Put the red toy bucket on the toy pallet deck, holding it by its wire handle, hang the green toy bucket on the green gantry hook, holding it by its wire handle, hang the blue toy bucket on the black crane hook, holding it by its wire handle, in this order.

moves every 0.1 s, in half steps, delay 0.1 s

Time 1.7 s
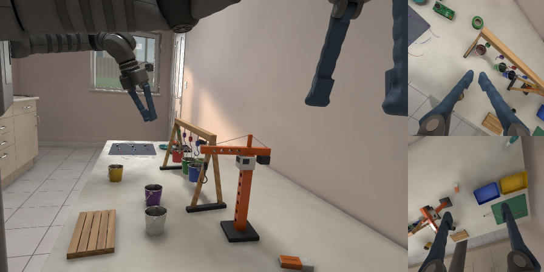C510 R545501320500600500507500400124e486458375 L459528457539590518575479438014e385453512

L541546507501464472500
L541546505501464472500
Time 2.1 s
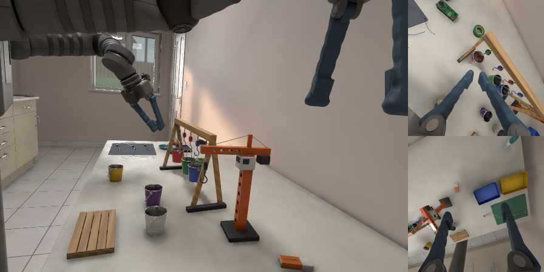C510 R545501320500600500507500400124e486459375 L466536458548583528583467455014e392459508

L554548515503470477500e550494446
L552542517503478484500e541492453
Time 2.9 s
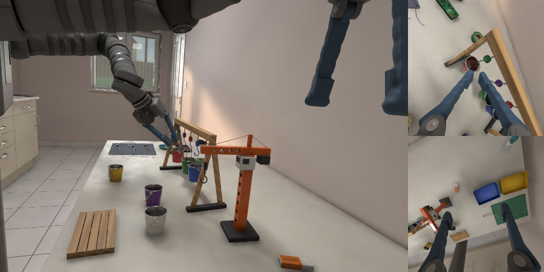C510 R545501320500600500507500400124e486459375 L478547461553575540585456471014e402459497

L508504506
L519508511
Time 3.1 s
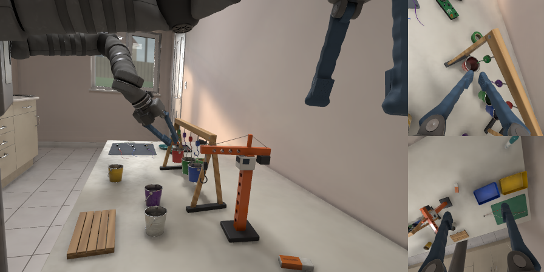C510 R545501320500600500507500400124e486459375 L478547461553575540585456471014e402459497

L530516516
L534520517
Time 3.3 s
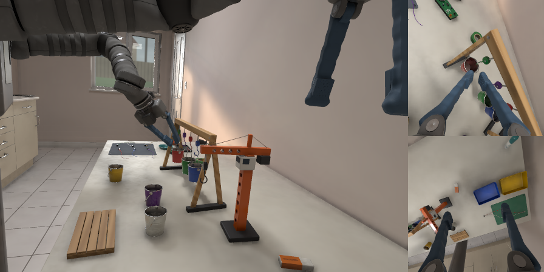C510 R545501320500600500507500400124e486458375 L480547463553575540585456471014e402460497

L529524517500502500500
L521522516
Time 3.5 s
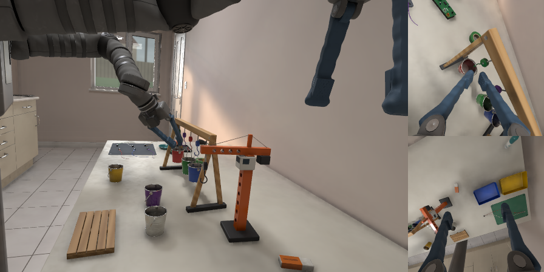C510 R545501320500600500507500400124e486458375 L483549464553575540585456471014e403462497

L513516510
L506510505
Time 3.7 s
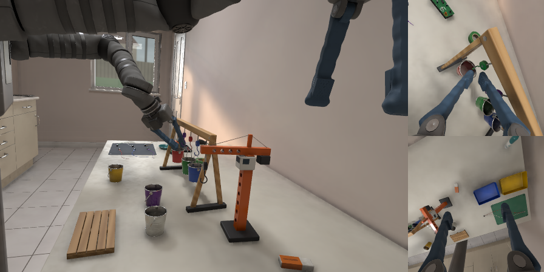C510 R545501320500600500507500400124e486459375 L484551465553575540585456470014e403464497

hold
L502502501
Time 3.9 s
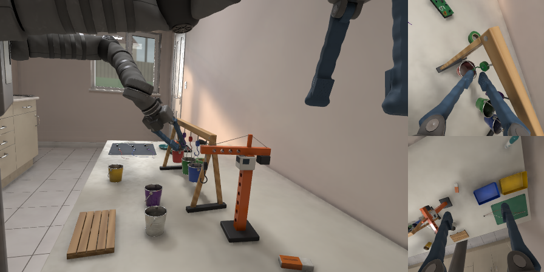C510 R545501320500600500507500400124e486459375 L485552466553575540585456470014e403464497

hold
L500500500500500500486
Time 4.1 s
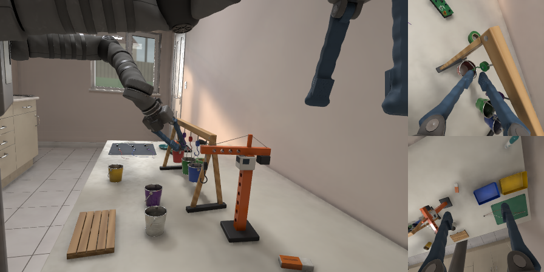C510 R545501320500600500507500400124e486459375 L485552466553575540585456470014e403465497

hold
hold
